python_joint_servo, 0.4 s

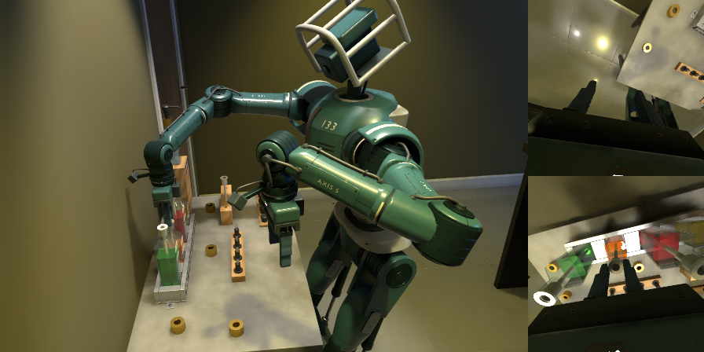R joints 98 15 -108 69 103 -78 61, 551 -77 181, 0 0 -100, -17 -98 0, 25. L joints 111 80 -88 122 105 -107 45, 337 344 327, 0 0 -100, 0 -100 0, 68. Torso joints 440. Base. Camera 516 990 821, -21 -87 -45, -97 25 -3
right.servo_j([1.707, 0.270, -1.893, 1.210, 1.796, -1.357, 1.068])
right.gripper.move(0.025)
left.servo_j([1.943, 1.392, -1.543, 2.130, 1.841, -1.863, 0.780])
left.gripper.move(0.068)
torso.move(0.440)
base.move(0.000, 0.000, 0.000)

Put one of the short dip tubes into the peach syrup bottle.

right.gripper.move(0.037)
